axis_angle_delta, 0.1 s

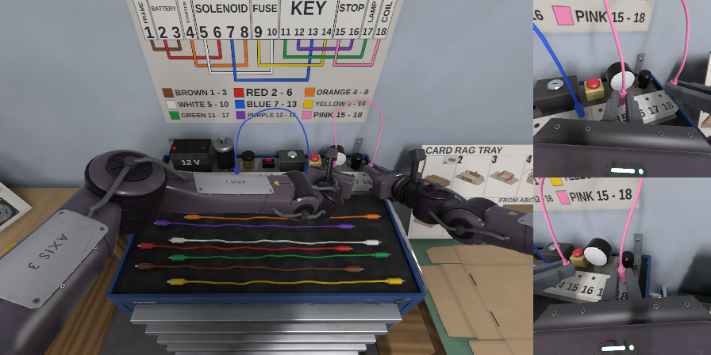R 660 -292 78, 89 25 -38, 27 -96 0, 11. L 660 -186 79, 87 -33 -38, -35 -94 0, 11. Base. Head 0 46. Camera 138 -4 584, 70 0 -72, 0 -100 0

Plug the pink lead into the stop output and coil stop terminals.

right position: 0.9 0.1 -0.5; rotation: -0.87 0.42 0.27 0.1; gripper: 0.0
left position: 1.0 0.1 -0.6; rotation: 0.79 -0.07 -0.61 0.3; gripper: 0.0
base: 0.0 0.0 0.0
